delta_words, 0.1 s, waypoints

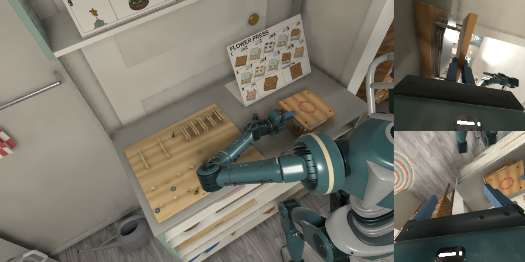R 642 658 696, 0 100 0, -99 0 -16, 110. L 305 899 745, 89 9 46, 8 -100 5, 11. Base. Camera 980, -10 79 61, 99 12 0

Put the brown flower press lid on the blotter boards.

R right 0 L right 3 down 1 away 2 tipaway 0 close 11 B500500500
